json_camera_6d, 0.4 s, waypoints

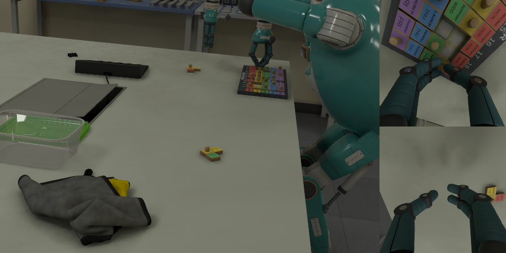R 84 -362 2213, -6 93 36, -8 35 -93, 17, tips 0 -17 146, 12 16 147, -12 16 146. L 294 -267 2149, -7 92 38, -93 8 -36, 2, tips 0 10 145, 12 -9 147, -12 -10 147. Base. Camera 539, 7 -93 -36
{"right": {"position": [0.084, -0.362, 2.213], "rotation": [0.995, 0.088, -0.054, -0.082, 0.352, -0.932], "gripper": 0.017, "thumb": [0.000, -0.017, 0.146], "index": [0.012, 0.016, 0.147], "middle": [-0.012, 0.016, 0.146]}, "left": {"position": [0.294, -0.267, 2.149], "rotation": [0.366, 0.378, -0.850, -0.928, 0.079, -0.364], "gripper": 0.002, "thumb": [0.000, 0.010, 0.145], "index": [0.012, -0.009, 0.147], "middle": [-0.012, -0.010, 0.147]}, "base": [0.000, 0.000, 0.000]}

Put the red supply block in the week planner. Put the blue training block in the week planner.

{"right": {"position": [0.071, -0.350, 2.192], "rotation": [0.996, 0.081, -0.035, -0.062, 0.354, -0.933], "gripper": 0.017, "thumb": [0.000, -0.018, 0.146], "index": [0.012, 0.017, 0.147], "middle": [-0.012, 0.017, 0.146]}, "left": {"position": [0.294, -0.266, 2.150], "rotation": [0.366, 0.378, -0.850, -0.928, 0.079, -0.365], "gripper": 0.010, "thumb": [0.000, 0.015, 0.145], "index": [0.012, -0.014, 0.147], "middle": [-0.012, -0.015, 0.147]}, "base": [0.000, 0.000, 0.000]}
